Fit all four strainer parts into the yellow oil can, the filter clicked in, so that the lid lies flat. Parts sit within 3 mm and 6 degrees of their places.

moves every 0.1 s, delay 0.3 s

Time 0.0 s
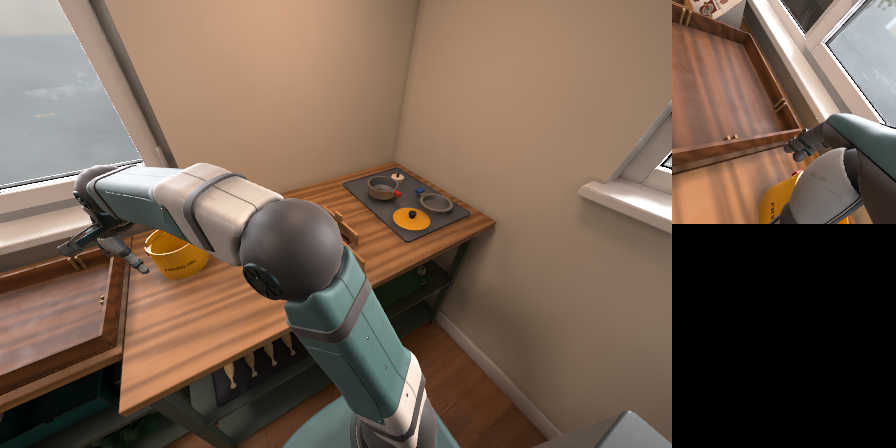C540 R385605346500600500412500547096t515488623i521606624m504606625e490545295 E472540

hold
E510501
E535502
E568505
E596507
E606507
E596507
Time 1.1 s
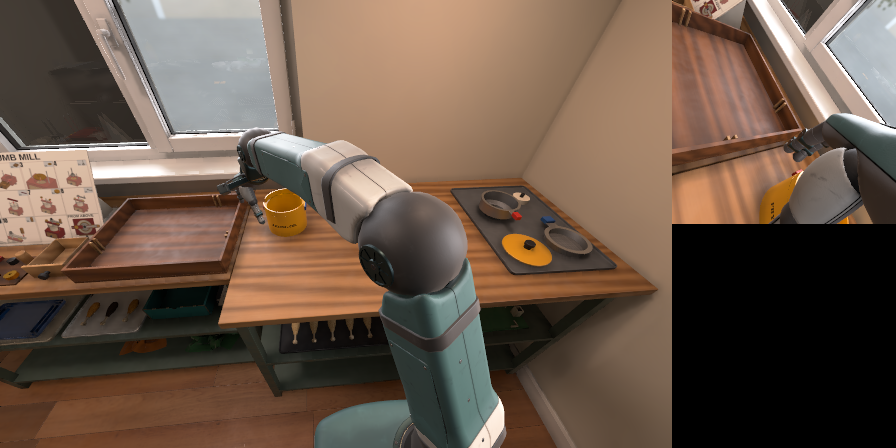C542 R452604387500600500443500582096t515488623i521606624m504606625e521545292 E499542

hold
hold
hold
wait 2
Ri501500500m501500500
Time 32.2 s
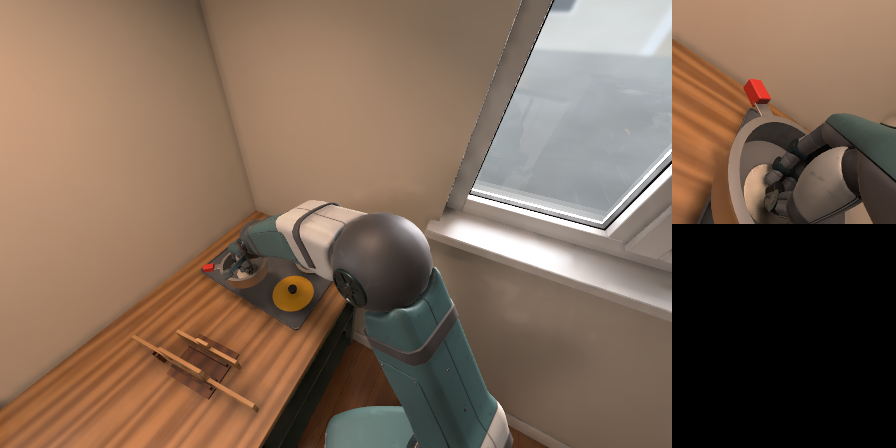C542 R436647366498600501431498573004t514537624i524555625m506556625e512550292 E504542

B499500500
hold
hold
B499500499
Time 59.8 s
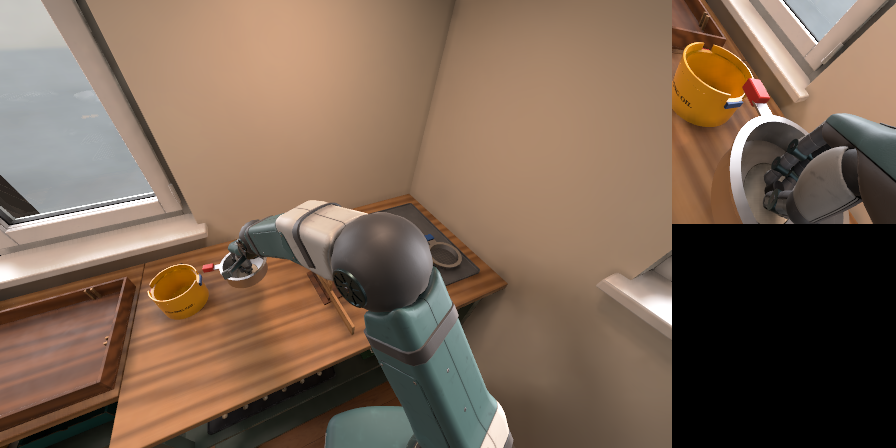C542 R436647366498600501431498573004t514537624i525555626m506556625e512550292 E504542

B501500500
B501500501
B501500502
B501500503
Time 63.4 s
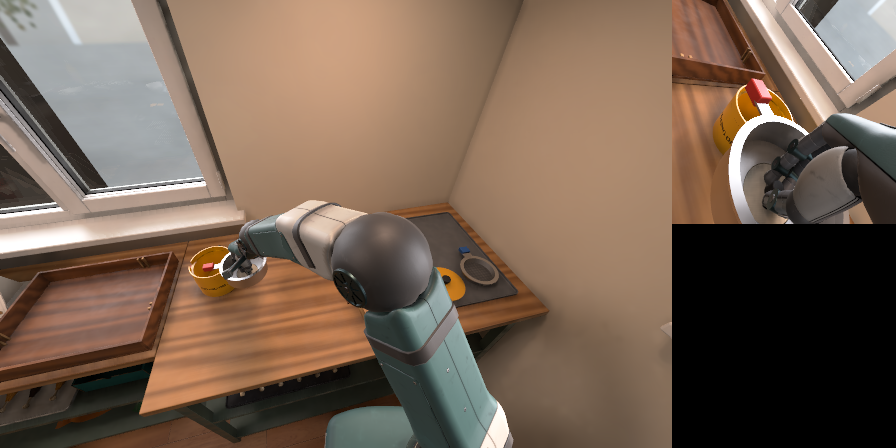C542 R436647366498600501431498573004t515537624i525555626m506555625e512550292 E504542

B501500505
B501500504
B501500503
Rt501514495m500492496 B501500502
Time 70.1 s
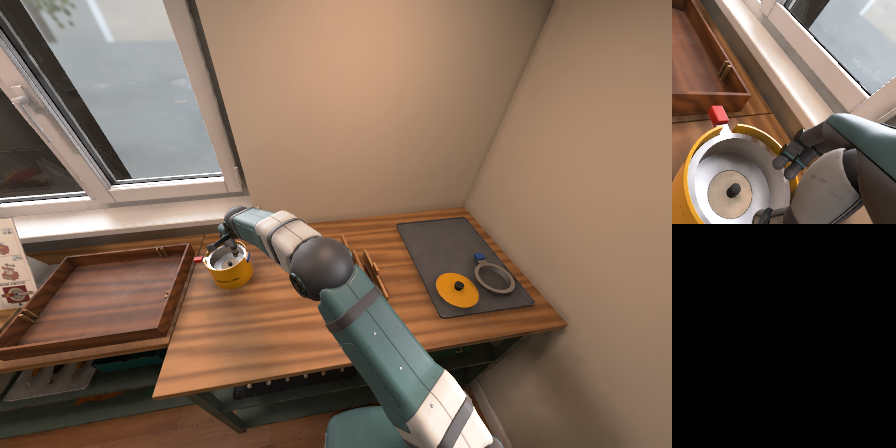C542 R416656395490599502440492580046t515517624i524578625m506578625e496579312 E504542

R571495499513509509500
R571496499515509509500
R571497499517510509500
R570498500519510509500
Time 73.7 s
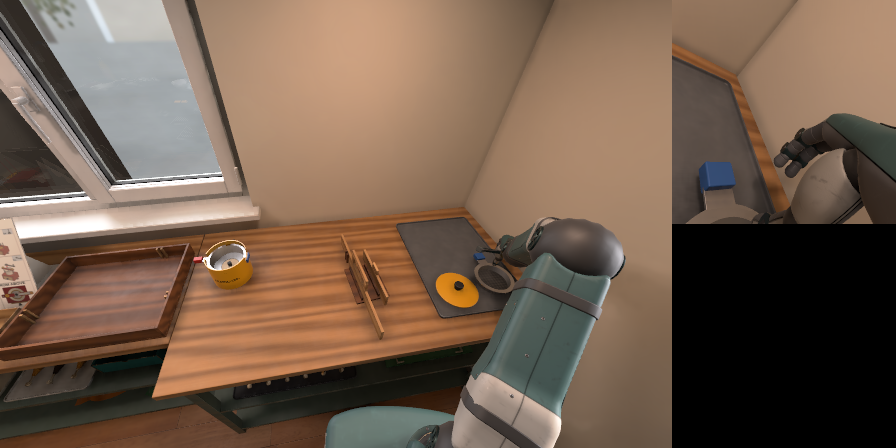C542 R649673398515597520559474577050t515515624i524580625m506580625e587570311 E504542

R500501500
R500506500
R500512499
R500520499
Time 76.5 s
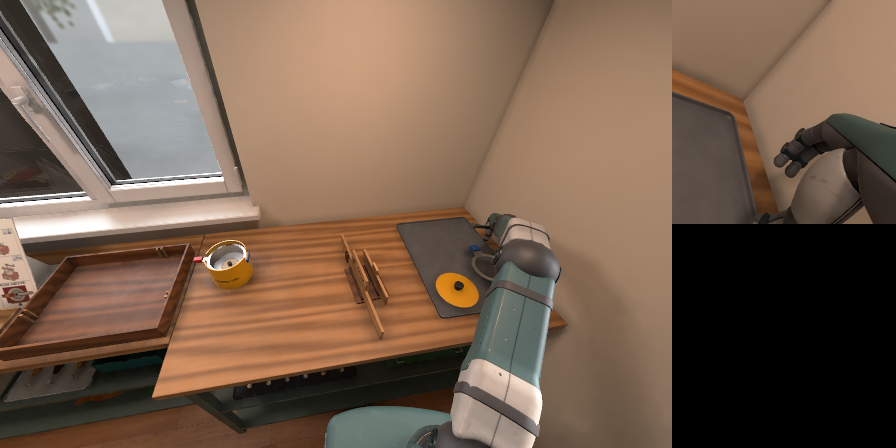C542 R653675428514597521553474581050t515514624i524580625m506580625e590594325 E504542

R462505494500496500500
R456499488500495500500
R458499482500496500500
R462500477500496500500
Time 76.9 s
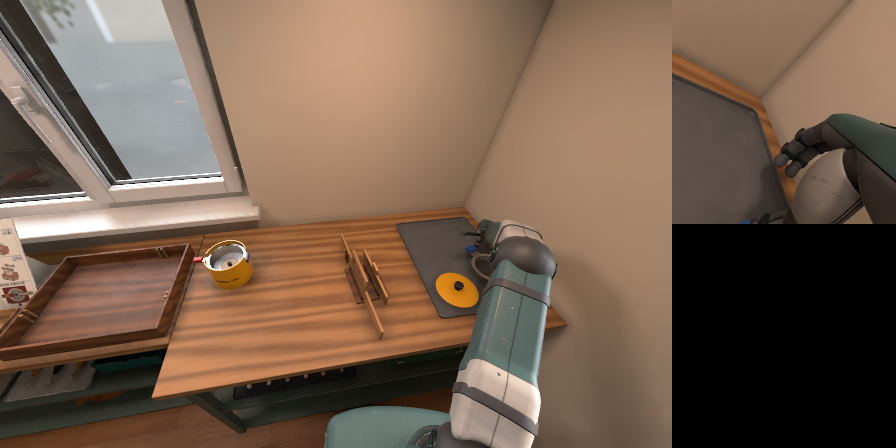C542 R644681427513597522550474582050t515514624i524580625m506580625e588593325 E504542

R466500471
R470500466
R477500462
R485500459
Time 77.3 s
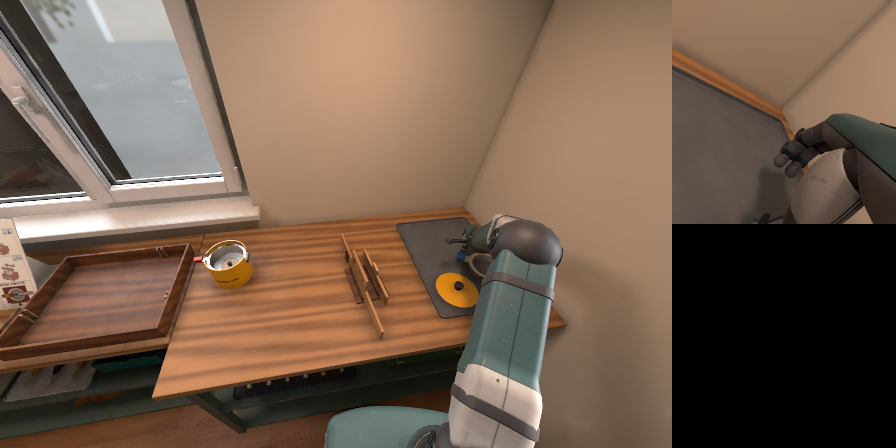C542 R628681419513596523545473585050t515514624i524580625m506580625e581580323 E504542

R492501457499502500500
R499501455499504500500
R506500456499505501500
R514500458499506501500
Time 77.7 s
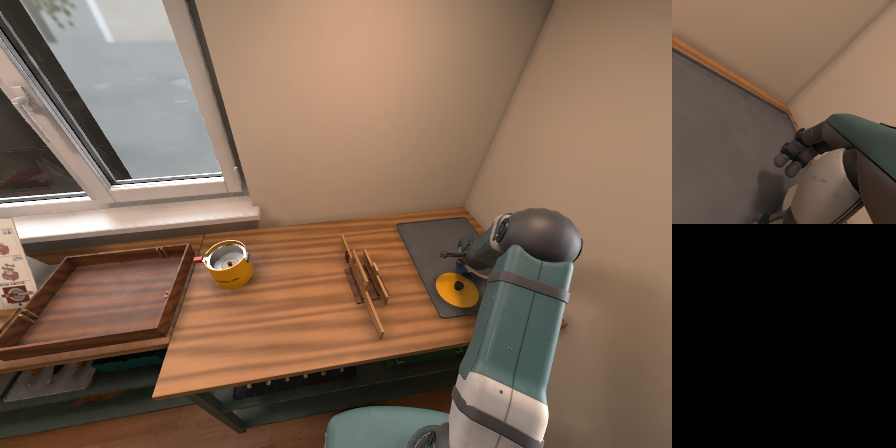C542 R619681403513596523545473585050t515514624i524580625m506580625e577569317 E504542

R520500460500507500500
R527500463500508500500
R532500467499509500500
R537500473499509500500
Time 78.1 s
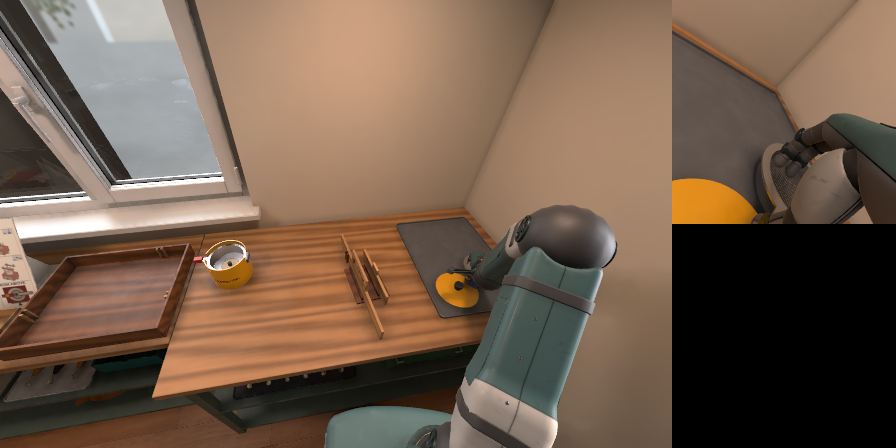C542 R622681385514597522552474581050t515514624i524580625m506580625e578563310 E504542

R540501477500509500500
R540501482501510502500
R538501486503513506500
R526503488507518514500
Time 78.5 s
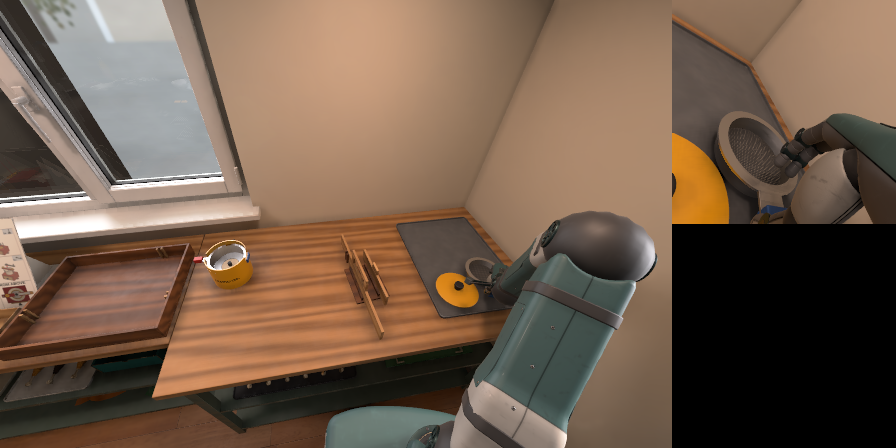C542 R635681372516597520561474575050t515514624i524580625m506580625e583561304 E504542

R514505488510523521500
R507505487512526523500
R505505488512525521500
R503504491509519516500
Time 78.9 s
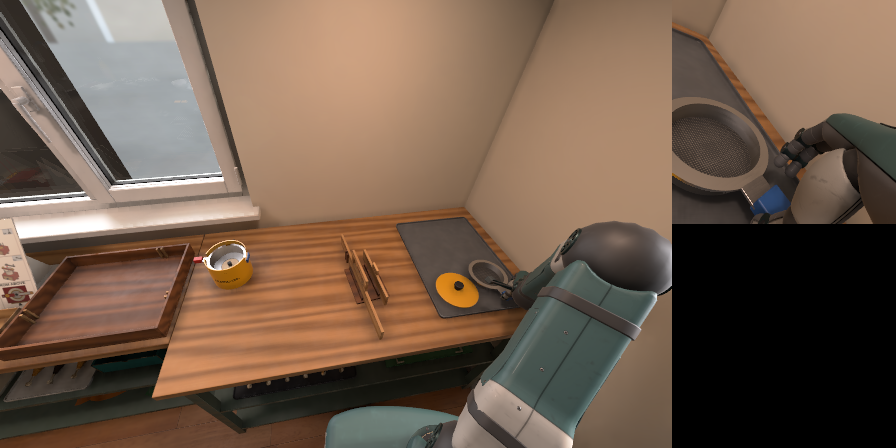C542 R647682367507597524579480557050t515514624i524580625m506580625e589563301 E504542

R502503494505513511500
hold
R501500498501502502500
hold
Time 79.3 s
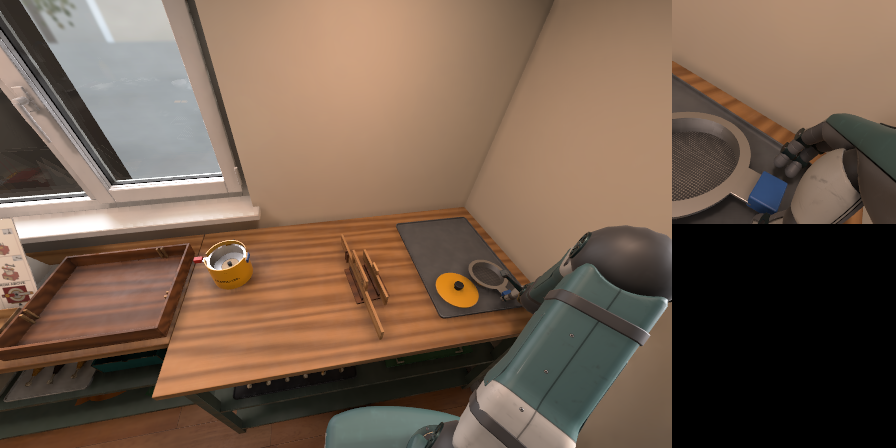C542 R648684363491592539596497528050t515514624i524580625m506580625e591563300 E504542

R500500500500500500500
Rt500502500
R498500501t500507500i500497500m500497500
R495500502500499500500t500505500i500495500m500495500
R493500503t500504500i500495500m500495500
R494500503500499500500t500503500i500495500m500495500
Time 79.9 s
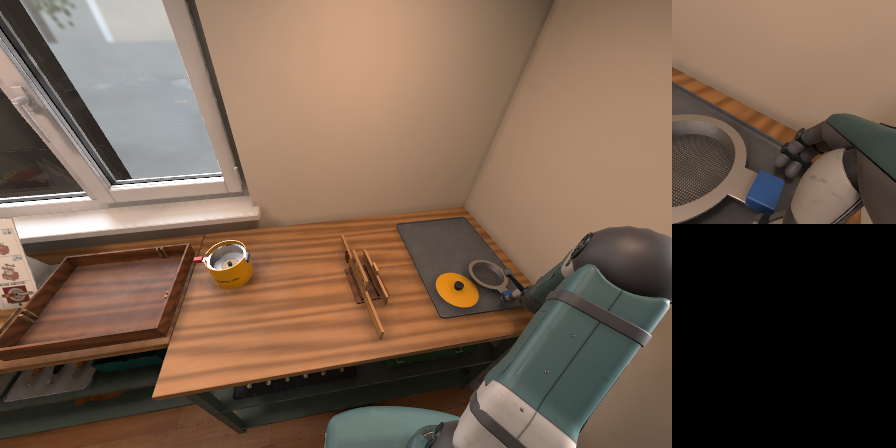C542 R648684363490591540597500524050t515515624i524580625m506580625e592563299 E504542

R496500502500499500500t500503500i500495500m500495500
Rt500503500i500495500m500495500
Rt500503500i500495500m500495500
Rt500503500i500495500m500495500
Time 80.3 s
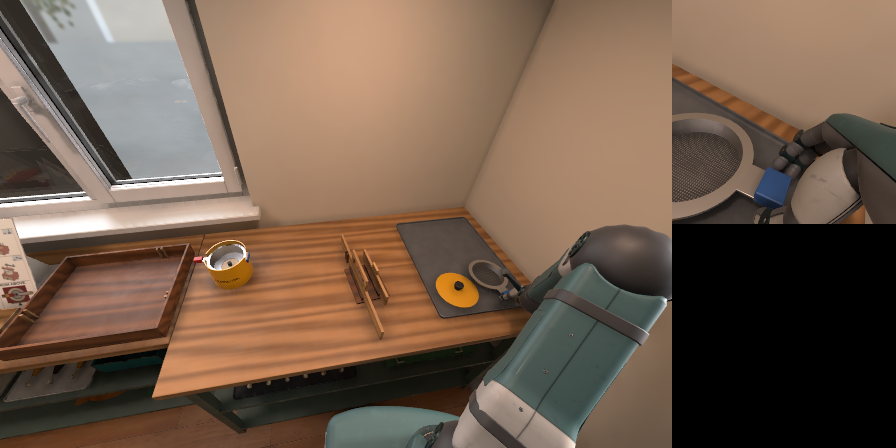C542 R646684364489591540597500525039t515520624i524574625m506574625e591563300 E504542

Rt500504500i500495500m500495500
Rt500501500i500499500m500499500
Rt500511498i499496499m500496498
Rt501521494i498491497m500492496
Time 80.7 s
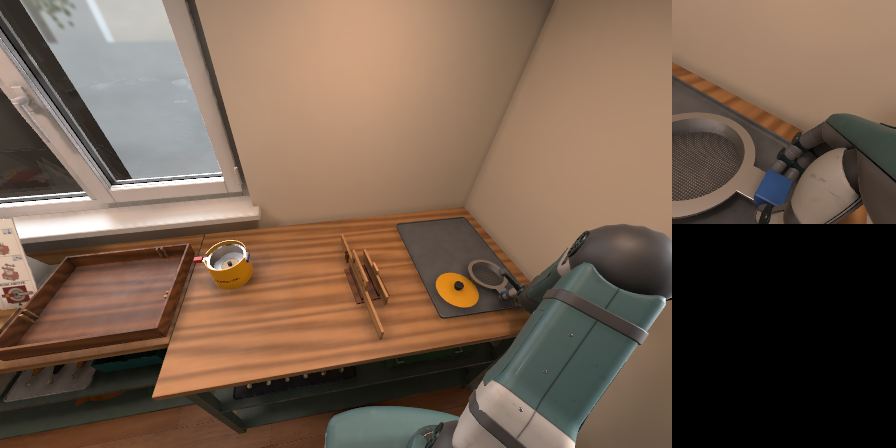C542 R646684364489591540597500526030t516523624i524568625m506568625e591563300 E504542

Rt502526492i498488496m500489495
hold
R500498500t502525492i499486496m499487495
R500493500
R500485500
R497472500
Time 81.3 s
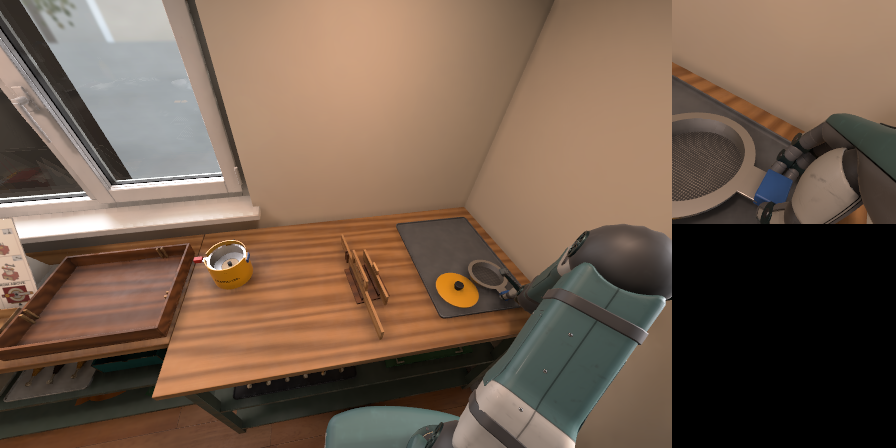C542 R646684364489591540597500526026t515525624i523567625m506567625e591563300 E504542

R490462502500498500500
R471462505500495500500
R452467508500492500500
R440474509500490500500
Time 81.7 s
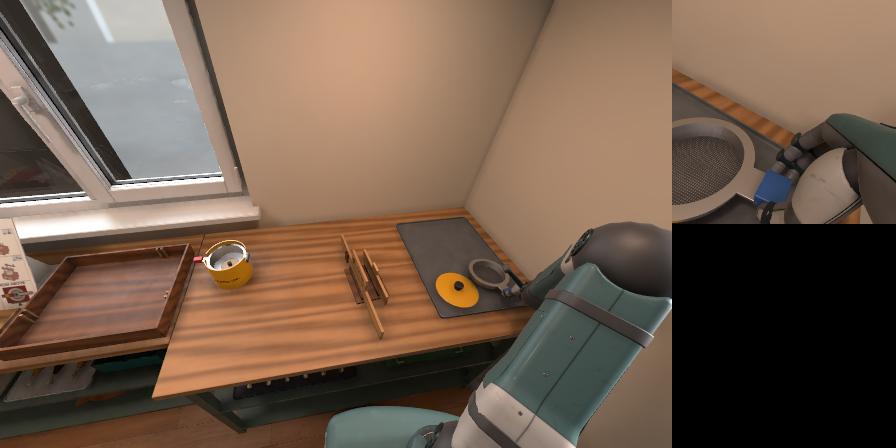C542 R645678364489591540597500526026t515525624i524566625m506566625e588559297 E504542

R436478510500489500500
R434480511500488500500
R433480512500487501500
R433480512500487501500
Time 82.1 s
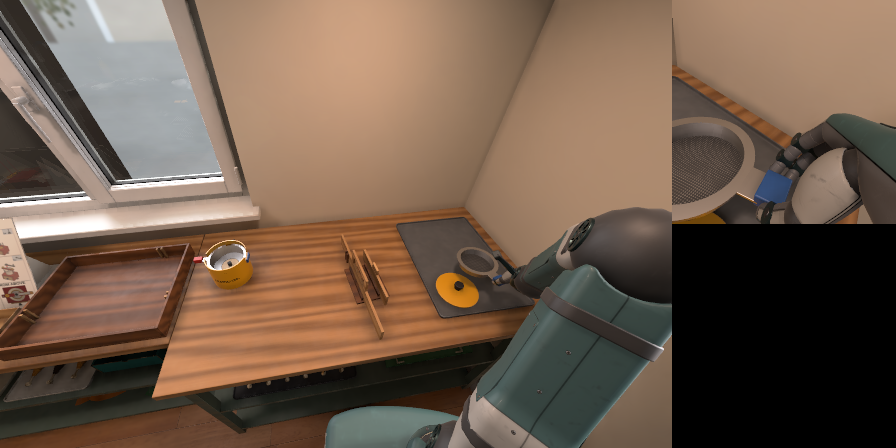C542 R629664366486591539594500535026t515525624i524566625m506566625e575548291 E504542

R433480512500486501500
R432481512501486501500
R432481512501485501500
R432481512500485501500
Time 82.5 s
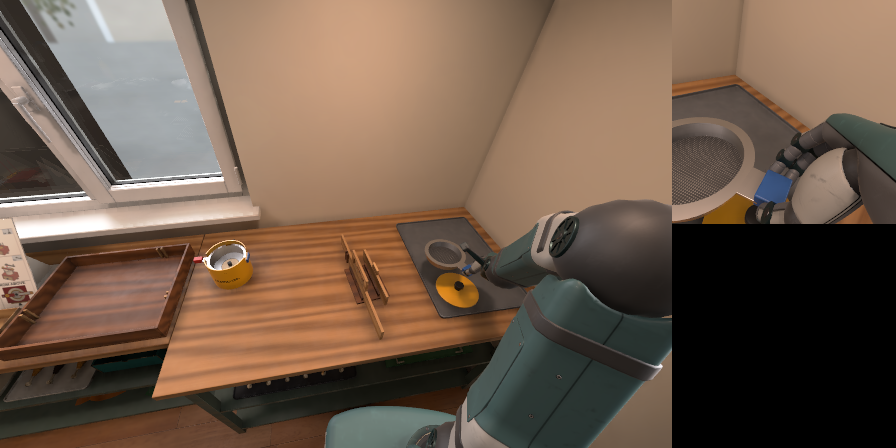C542 R603656370479591536586500551026t515525624i524566625m506566625e562542285 E504542

R432481512500485501500
R431484512500484501500
R430487512501484501500
R429492512501484501500t503526492i498487496m500488496
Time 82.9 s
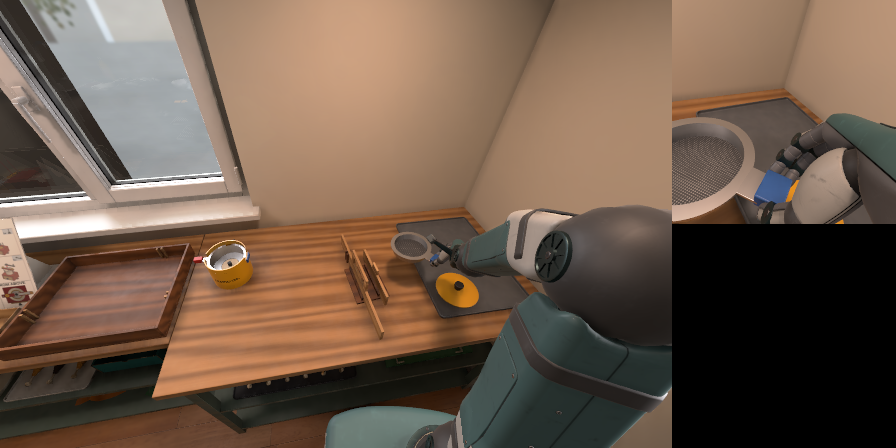C542 R577648374472591531574500567026t515525624i524566625m506566625e553538278 E504542

R428497512501484501500
R428501511500485501500
R428501511500485502500
R428502511500485502500
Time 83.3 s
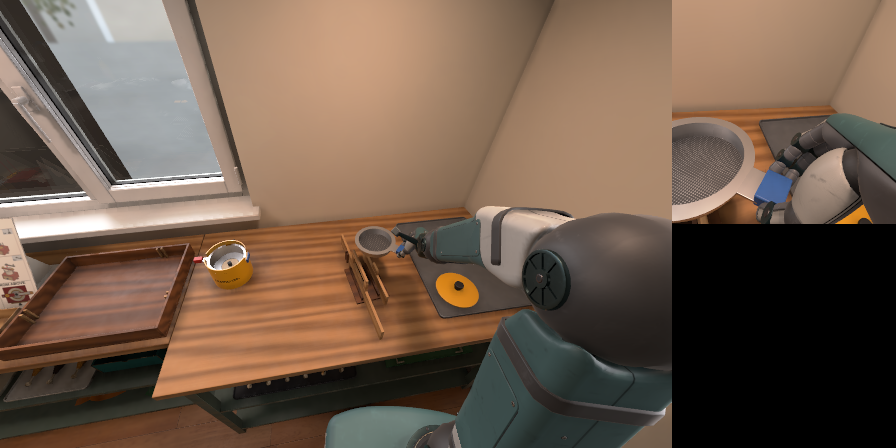C542 R550642379466591525557499582026t515525624i524566625m506566625e547537275 E504542

R428503511501486501500
R428504511501486501500
R428505510500487501500
R428505510500487501500
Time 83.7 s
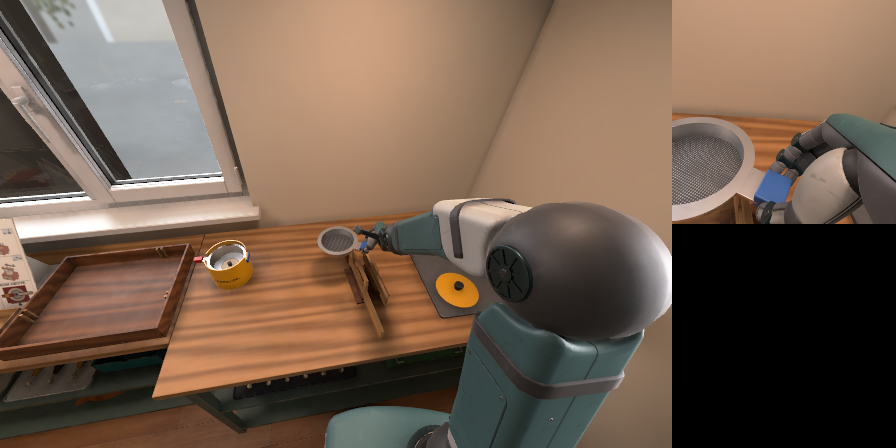C542 R522643383461590516539500592026t515525624i524566625m506566625e543539281 E504542

R429506510500488501500
R429506510501489501500
R429507510501489502500
R429507509500490501500
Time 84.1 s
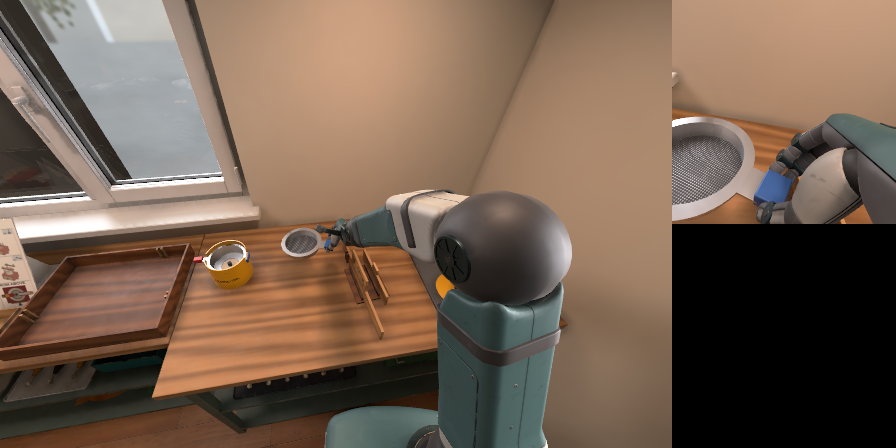C542 R494645388458590509521500598026t515525624i524566625m506566625e535543290 E504542

R430507509500490501500
R431507510501491501500
R432507510501492501500
R438507508500493501500
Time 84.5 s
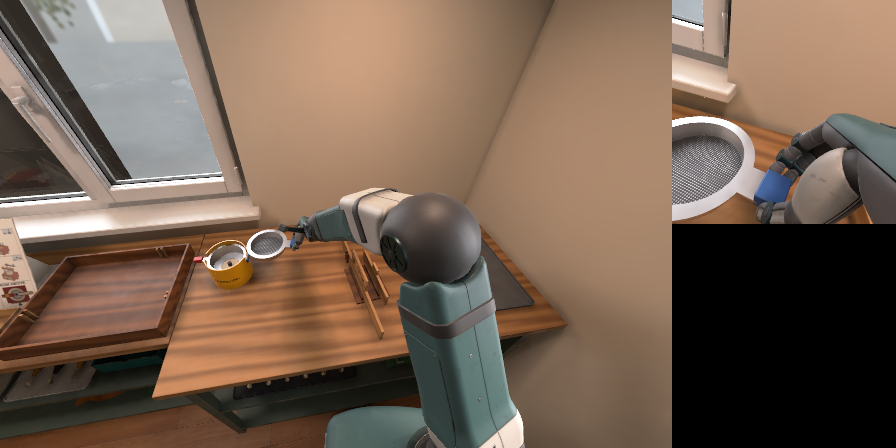C542 R466647392456590502505500600026t515525624i524566625m506566625e524550299 E504542

R448508506500494501500
R465508504
R480508503501498501500
R491505501
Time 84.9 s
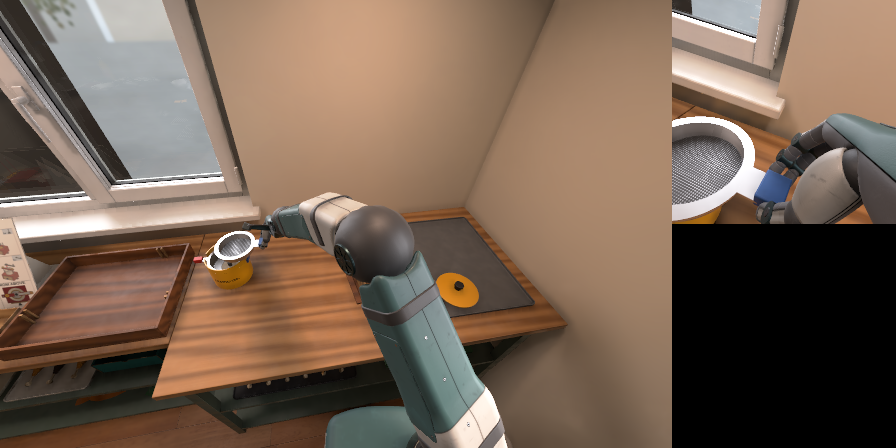C542 R440650396456590496493501600026t515525624i524566625m506566625e512560306 E504542

R497502500
Rt504526491
hold
R500501500
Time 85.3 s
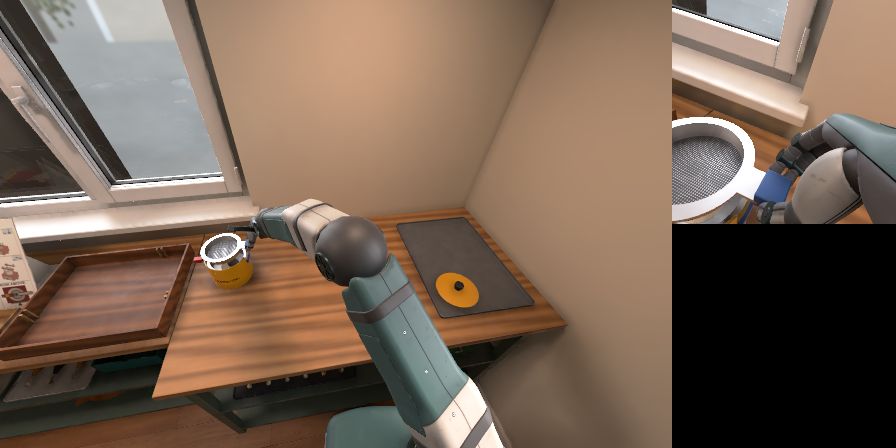C542 R430653398456590495489500599026t515525624i524566625m506566625e506566309 E504542

R500505501499500500500
R501509502
R501512502499500500500
R501513500
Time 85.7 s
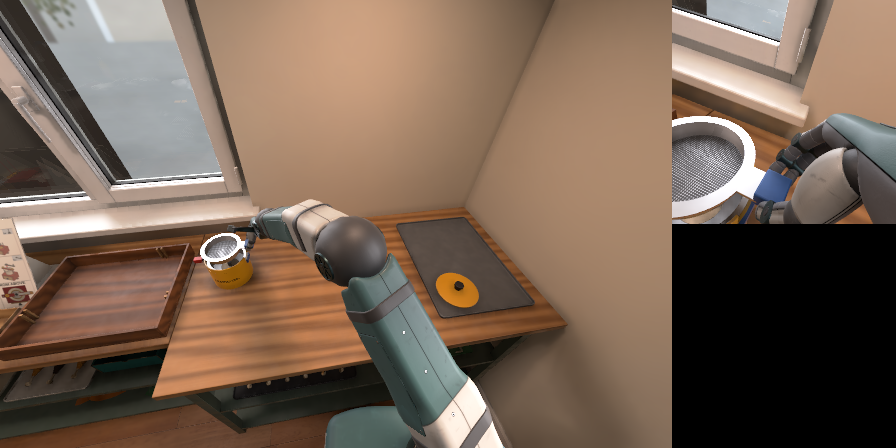C542 R430653398456590495489500599026t516525624i524567625m506566625e506566309 E504542

R500514500500500500500
R500514500
R500514500
R500514499
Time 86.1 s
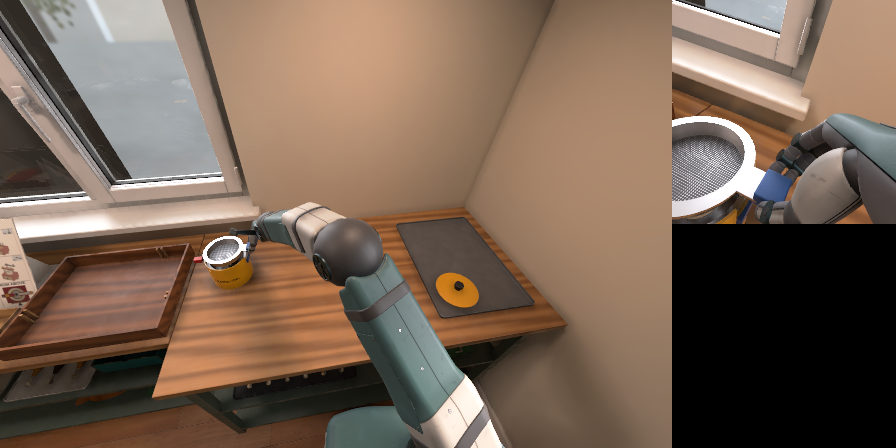C542 R430658398456590494489501599026t516525624i524567625m506566625e505569311 E504542

R501511499
R502508500
R501505501
R500505500t502519494i498490497m500491496
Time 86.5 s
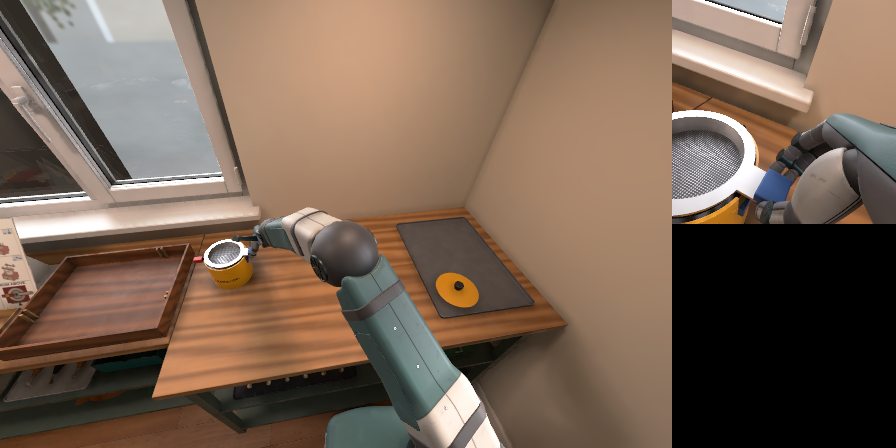C542 R430664398456590494489501599026t516525624i524567625m506567625e504571313 E504542

Rt500507499i499496499m500497499
Rt500499500i500501500m500501500
Rt500497500i500503500m500503500
Rt500496500i500505500m500505500
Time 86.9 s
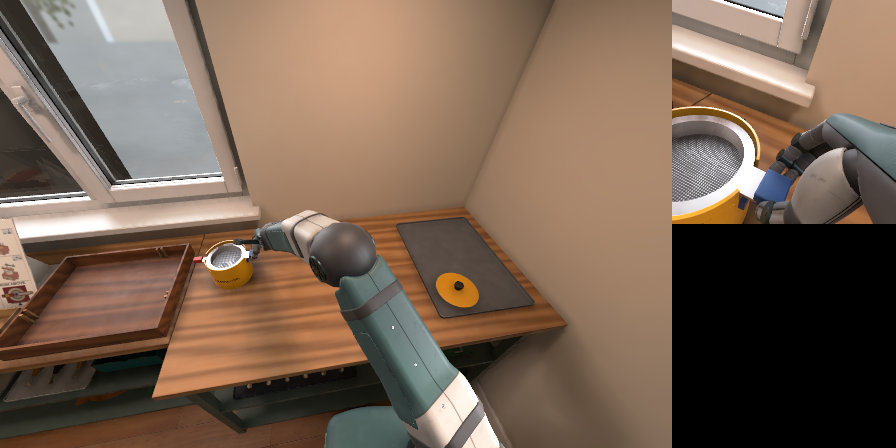C542 R430666398456590495489501599026t516525624i524567625m506566625e504572313 E504542

Rt500495500i500507500m500508500
Rt500497500i500505500m500505500
Ri500502500
Rt499500500
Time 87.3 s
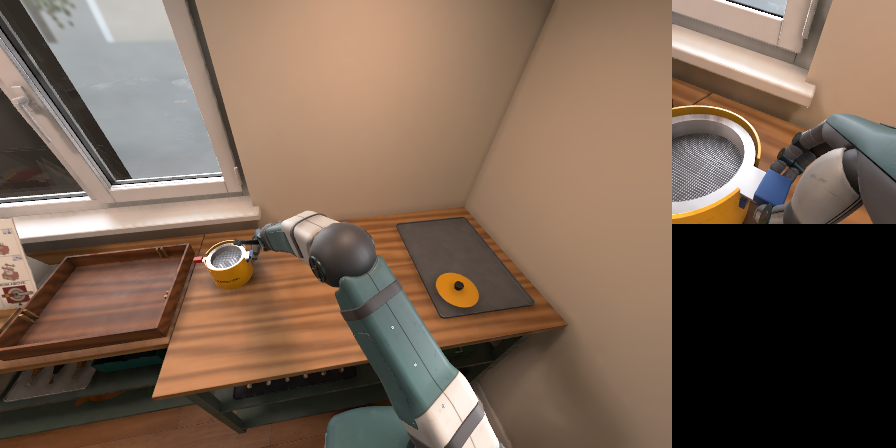C542 R430667398456590495489501599033t516522624i524570625m507570625e504573313 E504542

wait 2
R500493500
R502485501
R511475502500502500500
R523469503500504501500t500498500i500502500m500502500
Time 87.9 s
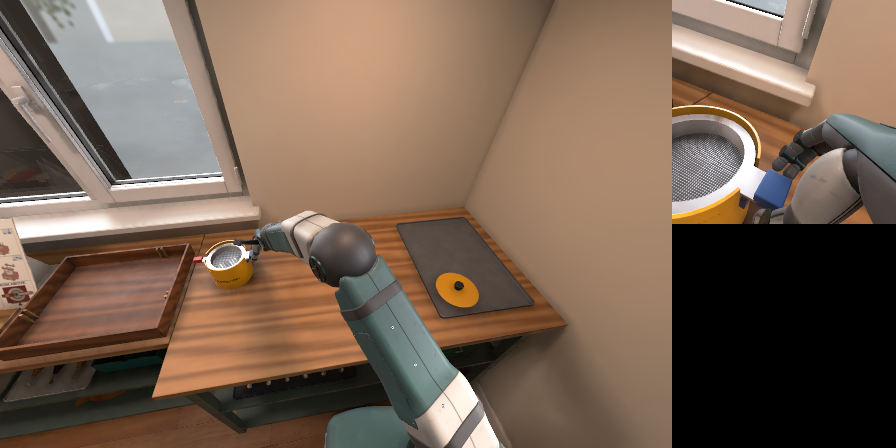C542 R430667398456590494489501599041t515519624i524574625m507575625e504573313 E504542

R542474505502507502500
R559484507503509503500
R568491507505511505500
R570493506507512506500
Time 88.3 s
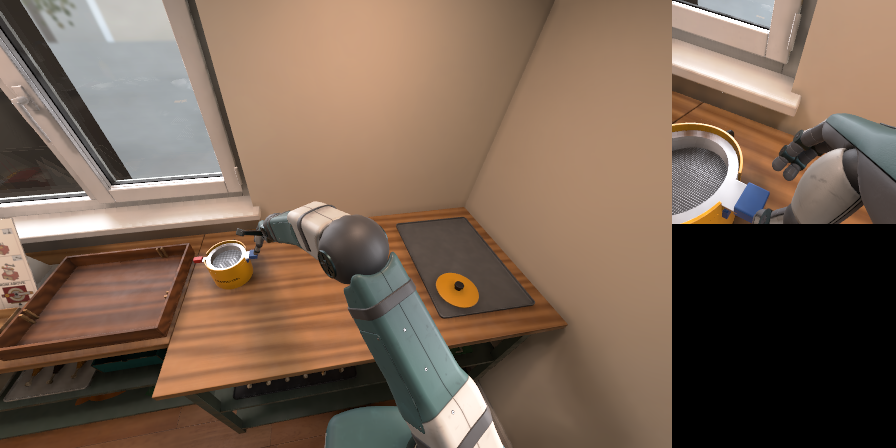C542 R436656399455589497493500600042t515518624i524575625m507575625e507567311 E504542

R571493503509513507500
R571493501510514508500
R571494499511514509500
R570495498511515509500
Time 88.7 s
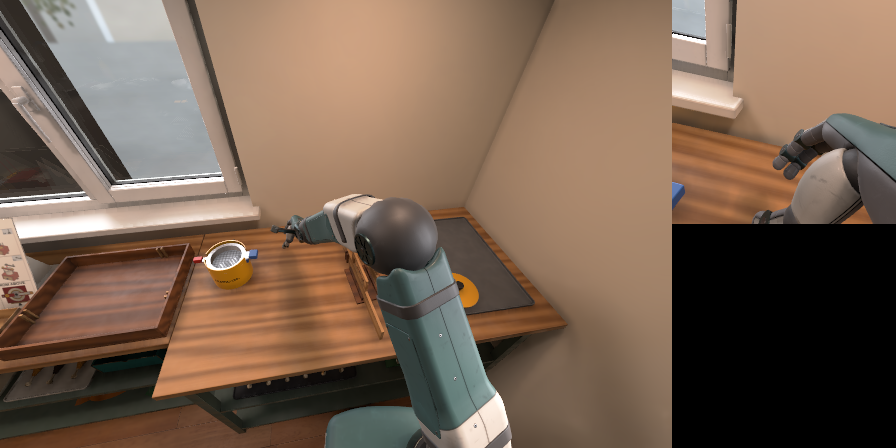C542 R464652402449585512510492599044t515517624i524576625m507576625e519556307 E504542

R571496496511515509500
R571497495511515508500
R570498493510515508500
R570500492508516508500
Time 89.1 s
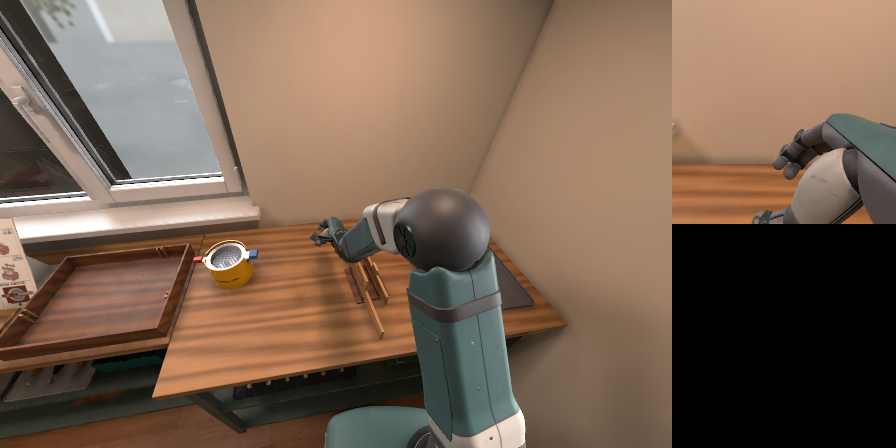C542 R492649402444575536531479593044t515517624i524576625m507576625e530550302 E504542

R570504490506516507500
R570507488504516506500
R569511487502516506500
R568515486500516506500
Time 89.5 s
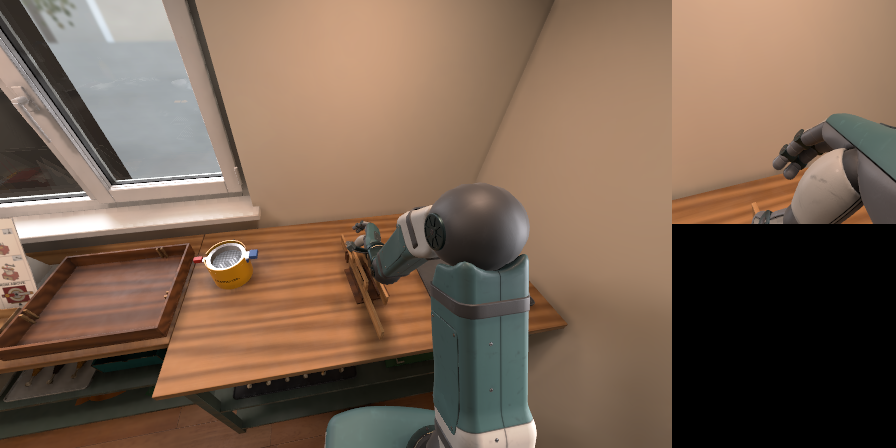C542 R520648399446562557553473580044t515517624i524576625m507576625e539548302 E504542

R567518485498517506500
R567519483496517507500
R566520481494517507500
R565520480493517506500
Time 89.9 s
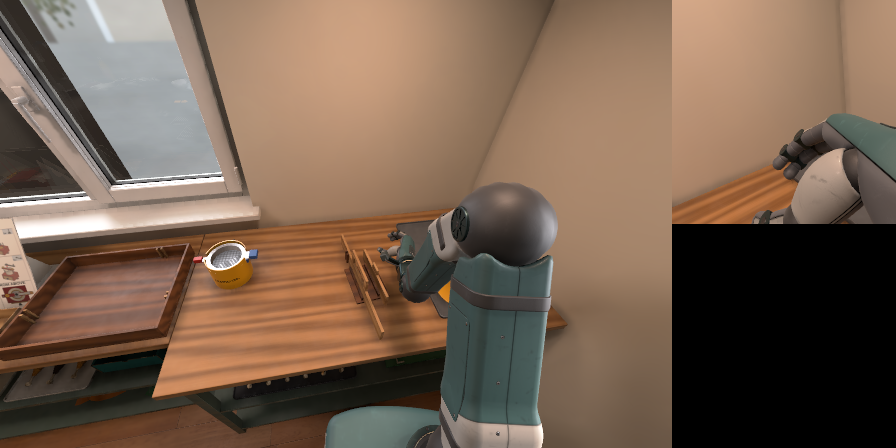C542 R547652393455557569572477565044t515517624i524576625m507576625e548549304 E504542

R565520478493517506500
R565521477494517506500
R564522475494517505500
R562522475495516504500
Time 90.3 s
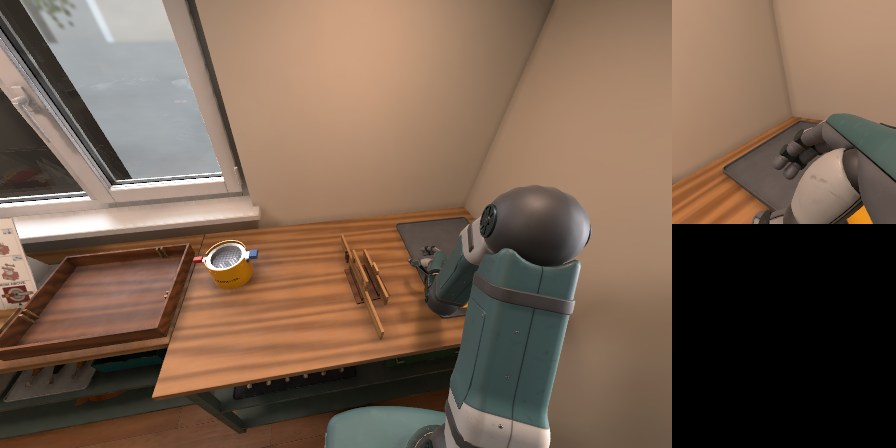C542 R573660385467558574587489548044t515517624i524576625m507576625e558551305 E504542

R555521476497514503500
R546520479498512502500
R531518485498508501500
R517514492499504500500
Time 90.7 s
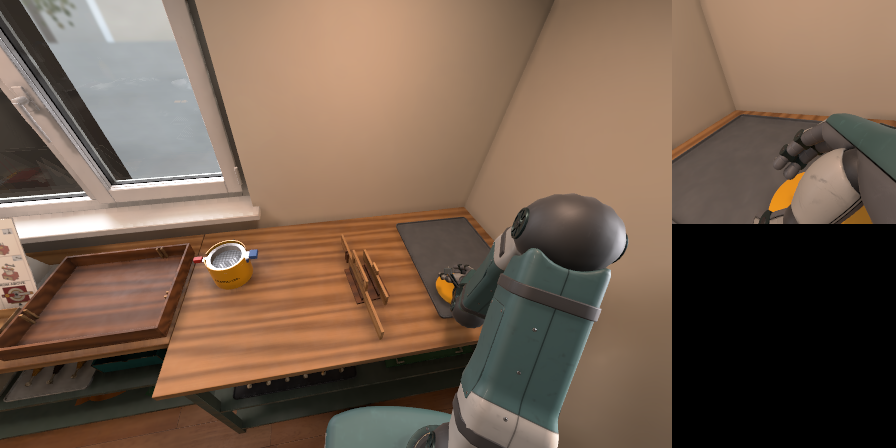C542 R598669375479562576596498528044t515517624i524576625m507576625e569554304 E504542

R507508497
hold
R501501499
hold
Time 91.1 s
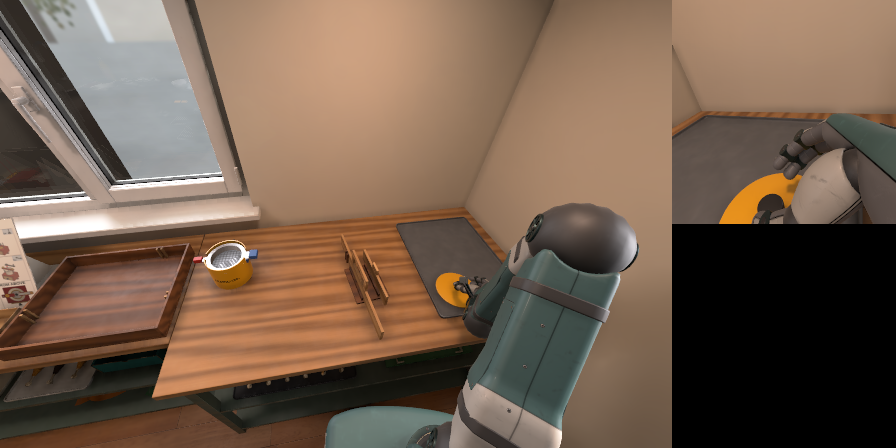C542 R609675370486562577598500518044t515517624i524576625m507576625e578558306 E504542

Rt500501500
R499503503t501506500i500497500m500497500
R499507505500499500500t500501500i500499500m500499500
R498514507t501507499i500496499m500496499
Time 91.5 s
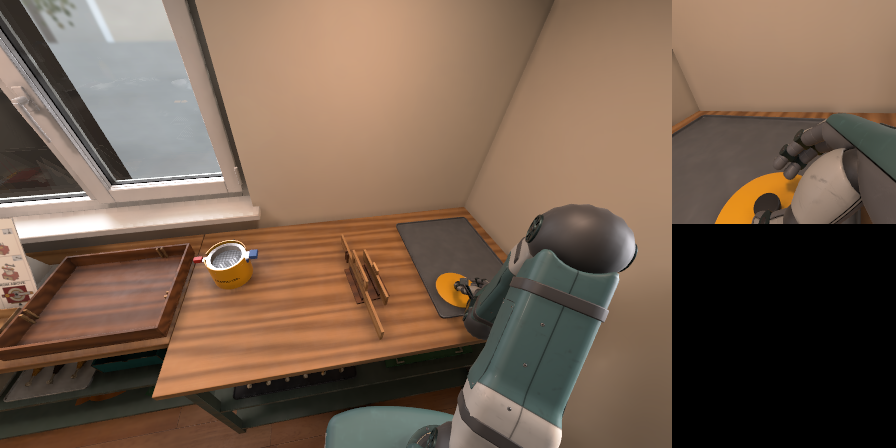C542 R609676369486562577598500518044t515517624i524576625m507576625e578559306 E504542

R498517507500499500500t500504500i500495500m500495500
R499516506
R499512504t499502500i500496500m500496500
R499506502500500500500t500503500i500495500m500495500
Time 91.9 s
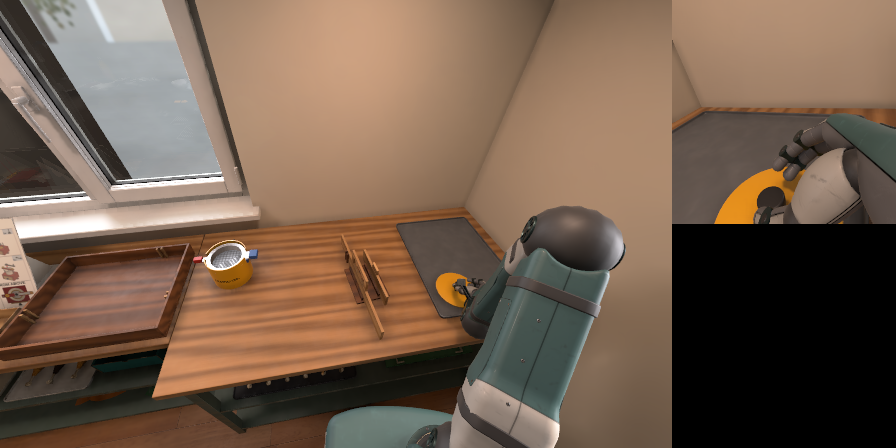C542 R609680372485562577598500519036t516522624i524573625m507573625e579562309 E504542

Rt500503500m500495500
R500500500t500503500i500496500m500496500
Rt500499500i500501500m500495500
Rt500503499i500498499m500499499
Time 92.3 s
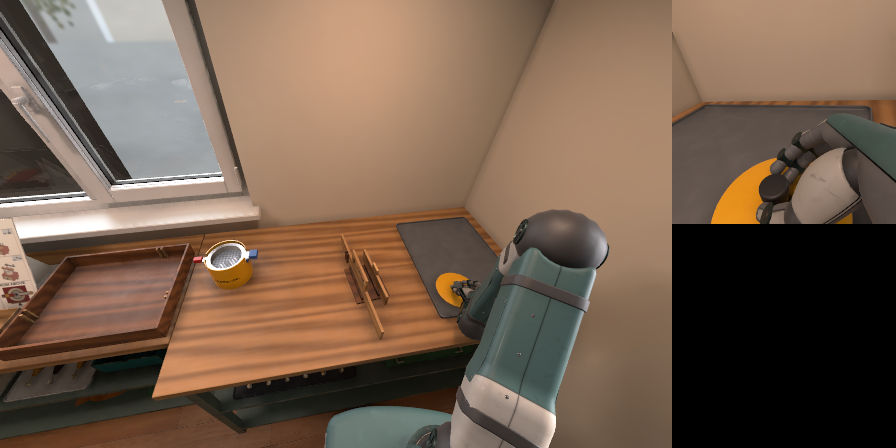C542 R608684373484562577598500520027t515526624i524567625m507567625e581567313 E504542

Rt501511498i499495499m500497499
Rt501514497i499494499m500496498
hold
Rt501512497i499492498m499494498
Rt501512497
Rt501513497m500493498
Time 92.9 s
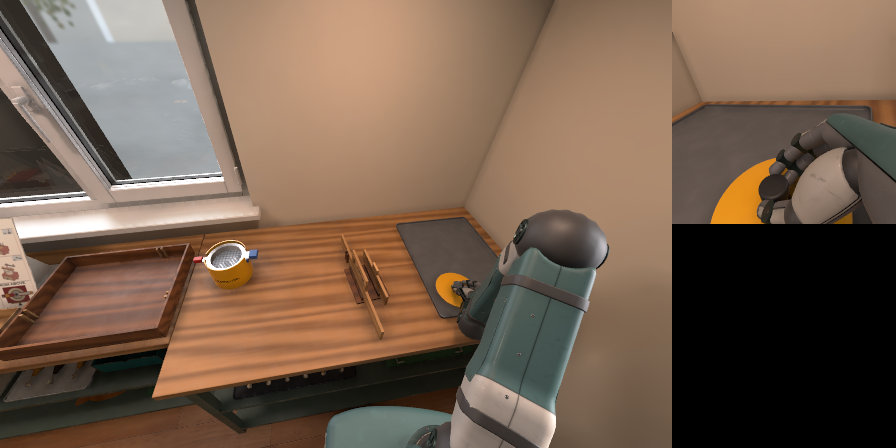C542 R608684373484562577598500520023t516528624i524566625m507565625e581567313 E504542

Ri499492498m500494498
R500499500t501514496
R499493500
R495486501500499500500t501515496
R483478504500496500500i499491498m500493498
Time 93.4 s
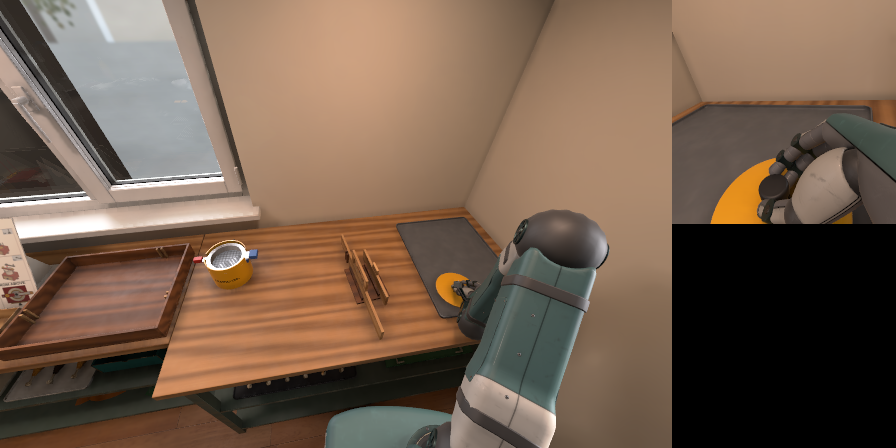C542 R608684373484562577598500520022t516528624i524565625m506564625e581567313 E504542

R469471509500493500500t502516495m500493497
R455468512500490500500t502518495i498490497m500492497
R445468514500487500500
R440468515500486500500
